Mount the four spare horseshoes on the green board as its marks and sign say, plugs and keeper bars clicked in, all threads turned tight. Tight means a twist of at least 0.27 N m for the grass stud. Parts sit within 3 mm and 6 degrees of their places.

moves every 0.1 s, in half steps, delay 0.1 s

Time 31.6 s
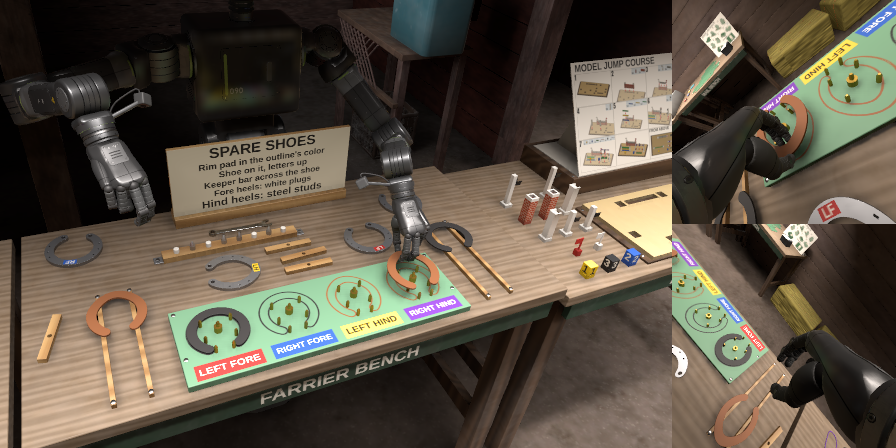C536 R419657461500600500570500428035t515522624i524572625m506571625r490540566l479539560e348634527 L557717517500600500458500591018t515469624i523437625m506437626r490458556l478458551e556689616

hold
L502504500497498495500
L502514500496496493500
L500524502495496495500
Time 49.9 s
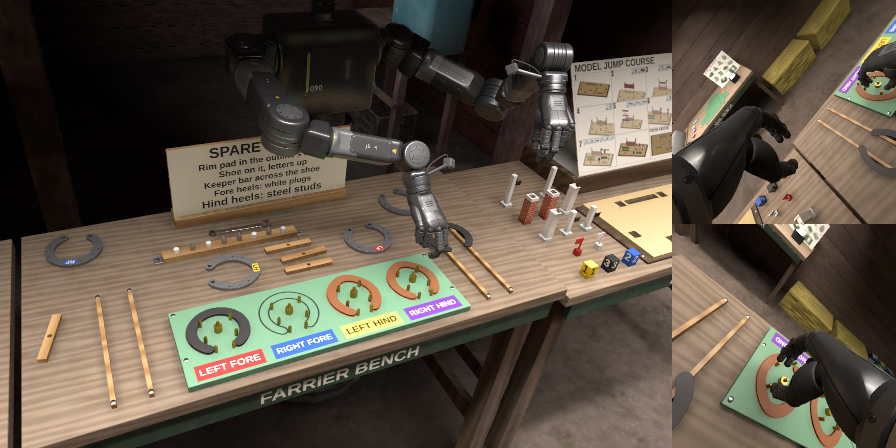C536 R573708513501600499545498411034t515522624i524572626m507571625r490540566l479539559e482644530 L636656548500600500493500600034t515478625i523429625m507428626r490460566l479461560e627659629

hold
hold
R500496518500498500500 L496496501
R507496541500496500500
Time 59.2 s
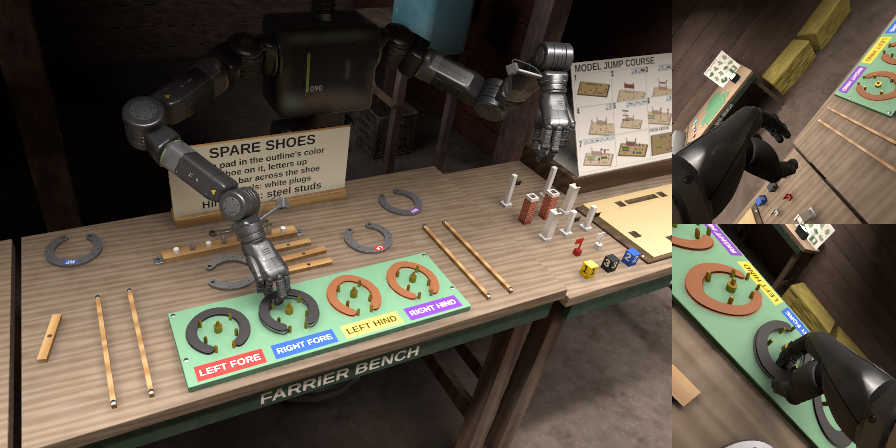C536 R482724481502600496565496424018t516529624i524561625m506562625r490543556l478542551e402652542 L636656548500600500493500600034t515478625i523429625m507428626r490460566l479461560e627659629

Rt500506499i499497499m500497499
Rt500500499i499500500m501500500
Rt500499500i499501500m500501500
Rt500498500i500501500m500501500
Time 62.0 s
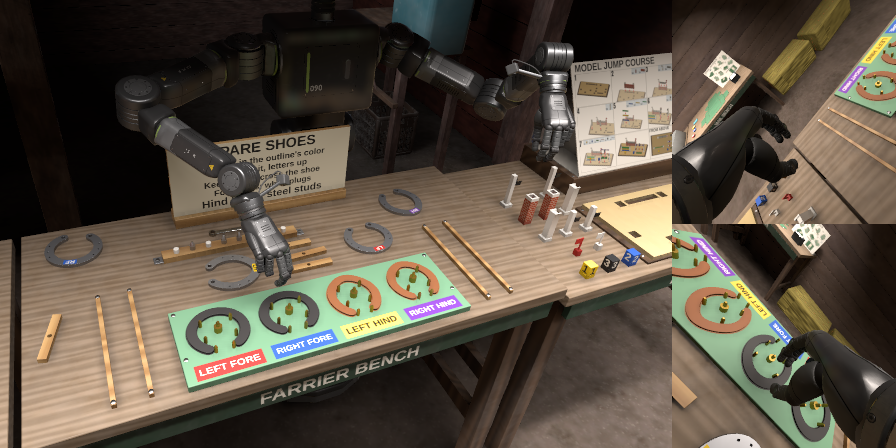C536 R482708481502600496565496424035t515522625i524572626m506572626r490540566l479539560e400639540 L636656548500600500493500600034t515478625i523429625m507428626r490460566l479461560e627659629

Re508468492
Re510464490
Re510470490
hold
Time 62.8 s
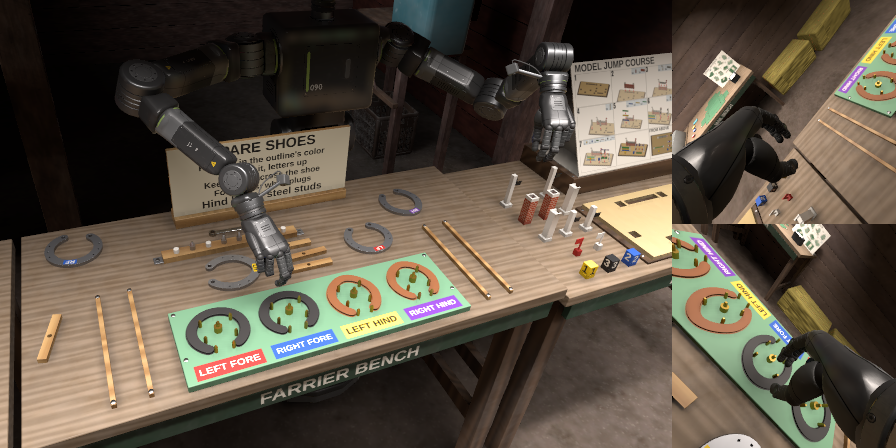C536 R482708481502600496565496424035t515522625i524572626m506572626r490540566l479539560e403630538 L636656548500600500493500600034t515478625i523429625m507428626r490460566l479461560e627659629

Rt500498500i500503501m500497498
Rt500489501i498514502m499485489 L500498502
Rt500477500i496525500m499474471
Rt500471498i493528497m500478460
Rt501477497i494519496m501489464
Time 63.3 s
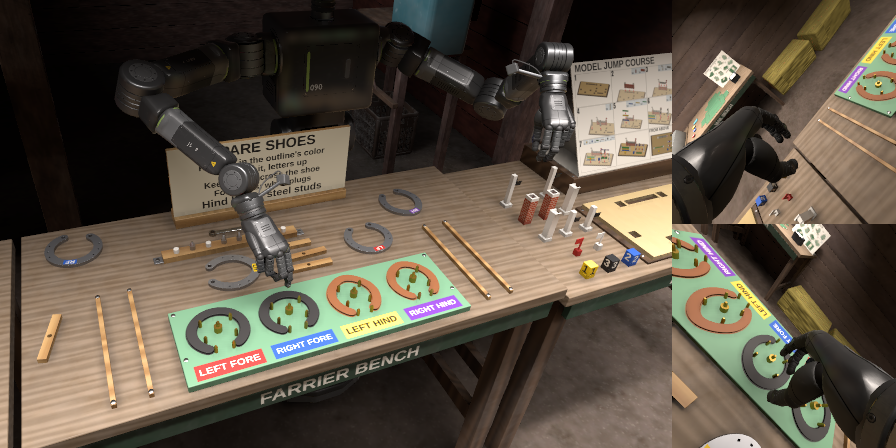C536 R482708481502600496565496424050t515506626i521592627m505549604r490540566l479539560e403630538 L636656548500600500493500600034t515478625i523429625m507428626r490460566l479461560e627659629

Ri496509497m501499481
Rt500495499m501499492
Rm500499497
Rt499505501i499496501
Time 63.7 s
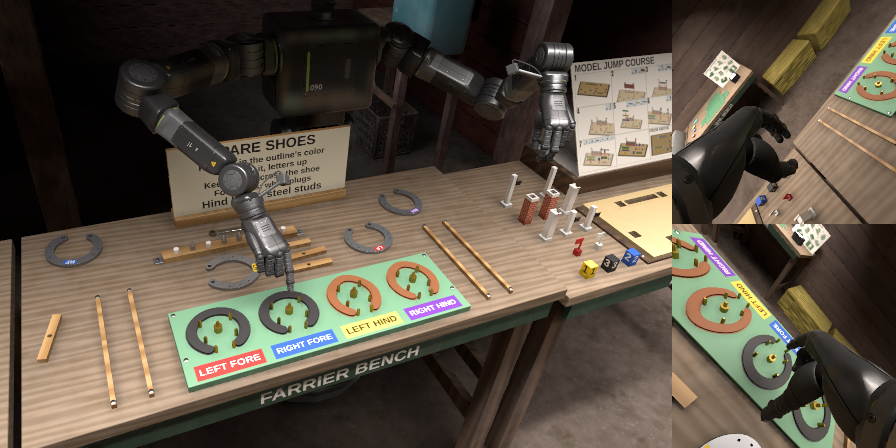C536 R482708481502600496565496424072t515488623i516606623m506544576r490540566l479539560e403630538 L636656548500600500493500600034t515478625i523429625m507428626r490460566l479461560e627659629

R495498511500506500500t500511501i500487502m500500499
R488498524502516500500t500512501i500482497
R481498539502530500500t500511499i500486493
R474498550502544500500t500510494i500488486
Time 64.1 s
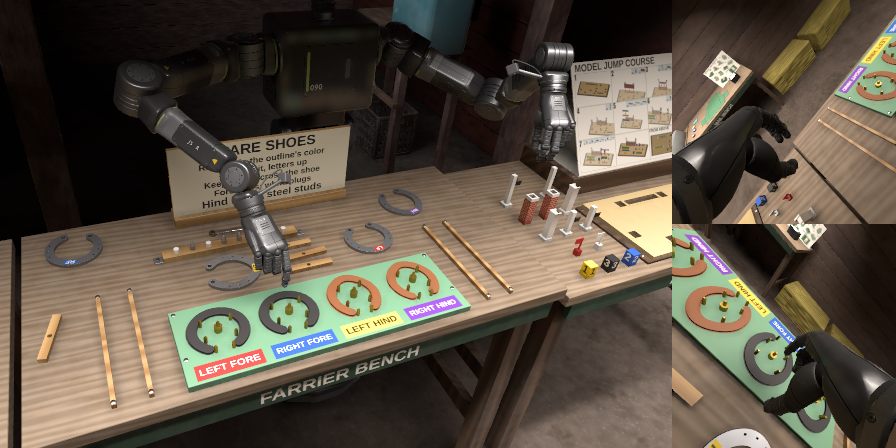C536 R481708484502600497559497419052t515499624i515588623m506543575r490540566l479539560e401630539 L636656548500600500493500600034t515478625i523429625m507428626r490460566l479461560e627659629

R472498559500558500500t500512486i501489487
R469498563500570500500t501511484i501489491e490506506
R473498555502576500500t501509488i501492496
R478498544502578500500t501510495i500498499
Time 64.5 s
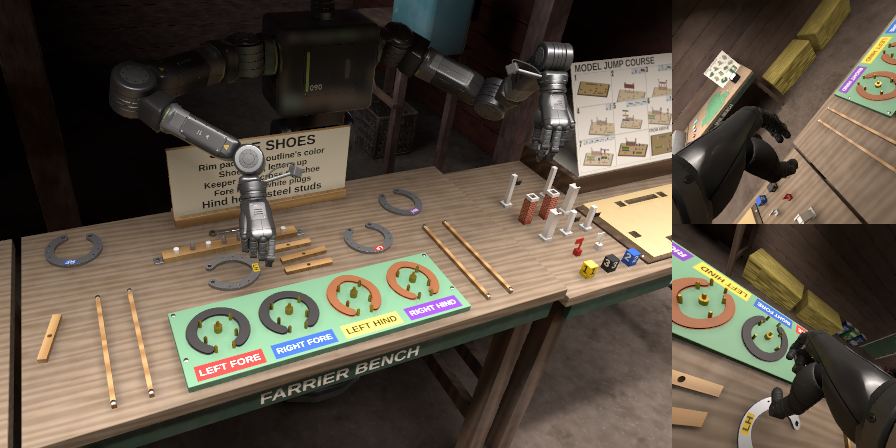C536 R475708495501600497521497402029t516515610i516574608m506543575r490540566l479539560e397633542 L636656548500600500493500600034t515478625i523429625m507428626r490460566l479461560e627659629

R480502545502578500500t500503499i500498500
R476510552502578500500t500504500
R472520557504578501500e539516472
R471532557504580501500t500499499i500499499e546522471
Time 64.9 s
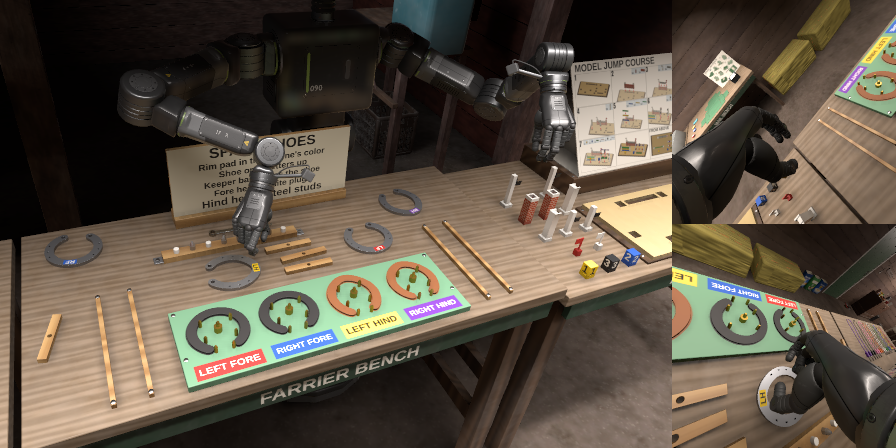C536 R470709504500600498468498405021t516521607i517571608m506543575r490540566l479539560e403635538 L636656548500600500493500600034t515478625i523429625m507428626r490460566l479461560e627659629

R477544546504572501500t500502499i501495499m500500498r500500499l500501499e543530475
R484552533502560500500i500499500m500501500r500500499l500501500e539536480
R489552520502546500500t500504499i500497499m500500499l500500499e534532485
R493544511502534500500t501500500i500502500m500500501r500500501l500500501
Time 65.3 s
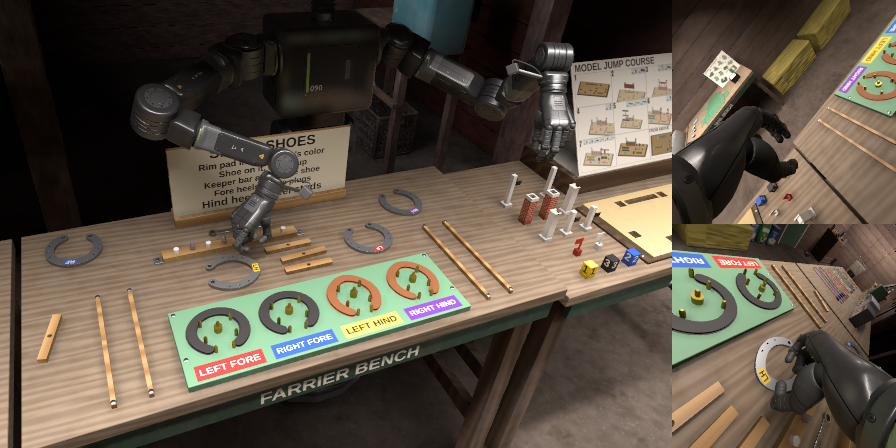C536 R466718512500600499429499430018t516523606i517569607m506544574r490540566l479539559e411641534 L636656548500600500493500600034t515478625i523429625m507428626r490460566l479461560e627659629

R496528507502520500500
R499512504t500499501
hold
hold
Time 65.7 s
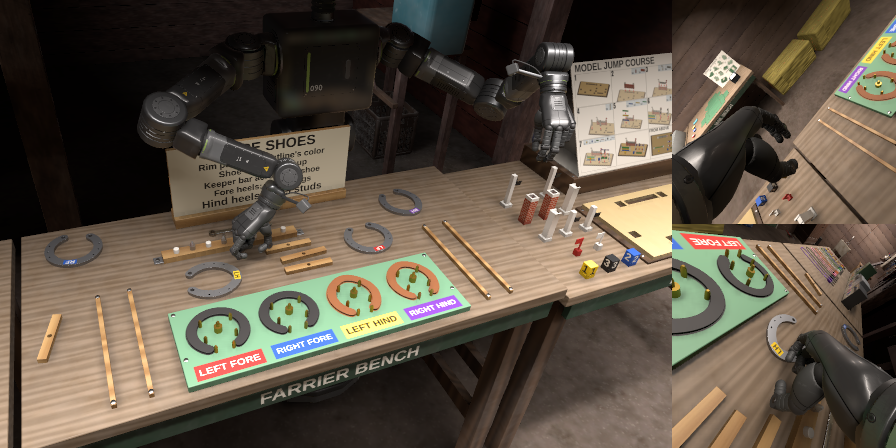C536 R466723513499600500421499439019t517523606i517570607m506544574r490540567l479539560e414645532 L636656548500600500493500600034t515478625i523429625m507428626r490460566l479461560e627659629

hold
R498486502
R498472502
R493454496
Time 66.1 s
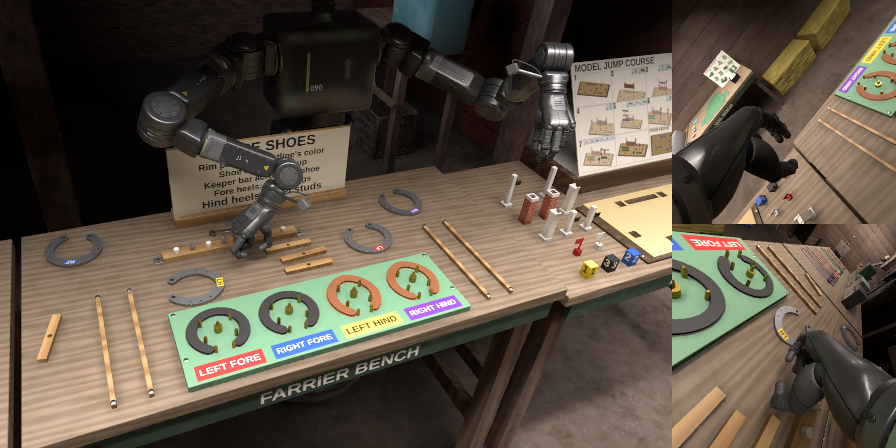C536 R466722513499600500421500439019t517523607i517570607m506544574r490540567l479539560e414644532 L636656548500600500493500600034t515478625i523429625m507428626r490460566l479461560e627659629

R487446487500502498500
R470454471500510498500
R457476455500520500500
R455512453500536500500e498498502
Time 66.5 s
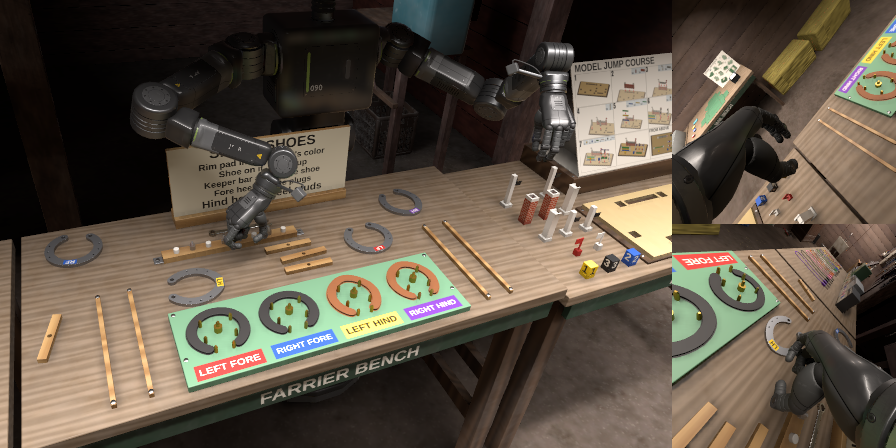C536 R462713509500600500418500442019t517523607i517570607m506544574r490540567l479539560e410640534 L636656548500600500493500600034t515478625i523429625m507428626r490460566l479461560e627659629

R464540461500546500500
R479552477500542500500
R490546491498528500500
R496528499498514500500
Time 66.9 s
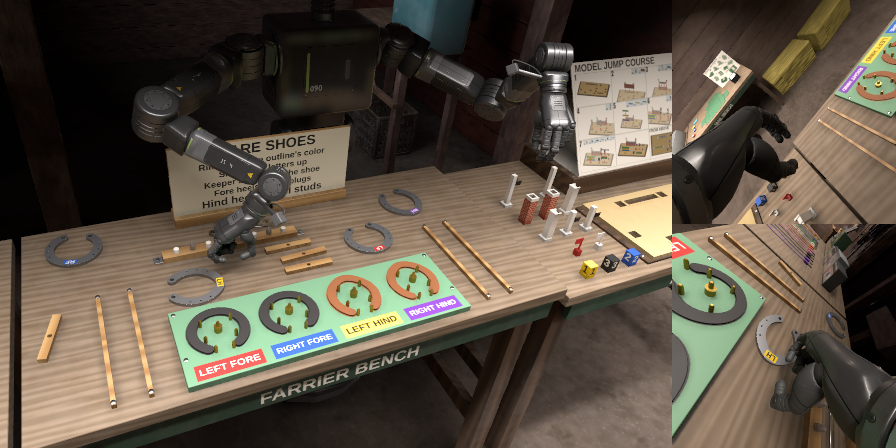C536 R456721502500600501406500467019t517523607i517570607m506544574r490540567l479539560e411642534 L636656548500600500493500600034t515478625i523429625m507428626r490460566l479461560e627659629

hold
hold
hold
hold
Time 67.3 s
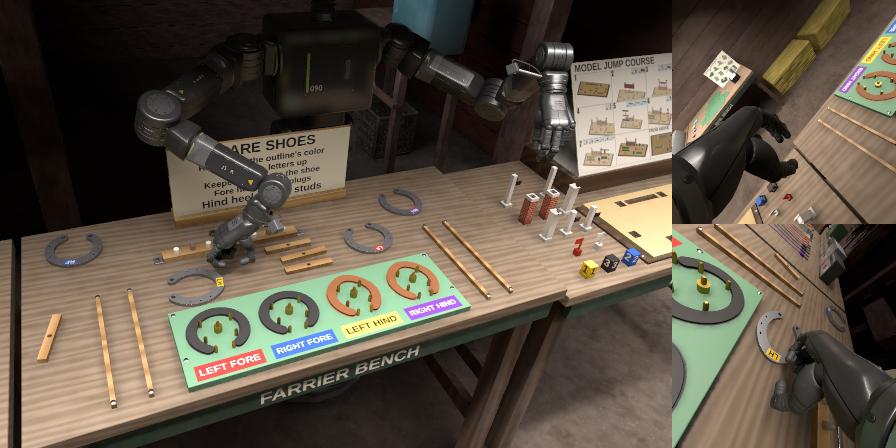C536 R455723502500600500404500470019t517523607i517570607m506544574r490540567l479539560e412644533 L636656548500600500493500600034t515478625i523429625m507428626r490460566l479461560e627659629

R500488502
R498478500
R493464496
R486462491
R470482479500502500500
